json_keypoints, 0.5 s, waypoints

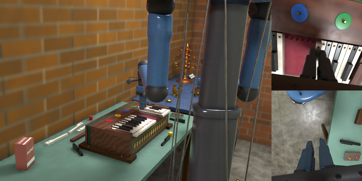R 390 -102 186, 1 0 -100, 24 97 1, 15. L 369 245 152, 0 0 -100, 85 -52 0, 10. Base. Camera -1197 371 677, 96 -5 -27, -4 -100 4
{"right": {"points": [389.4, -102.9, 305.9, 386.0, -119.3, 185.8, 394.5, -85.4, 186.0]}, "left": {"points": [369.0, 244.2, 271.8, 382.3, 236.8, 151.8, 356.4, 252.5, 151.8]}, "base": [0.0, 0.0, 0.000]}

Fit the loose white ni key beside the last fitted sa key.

{"right": {"points": [389.7, -102.6, 305.7, 386.2, -119.0, 185.6, 394.8, -85.2, 185.8]}, "left": {"points": [367.9, 242.1, 255.8, 378.1, 239.3, 135.9, 360.9, 249.5, 135.9]}}
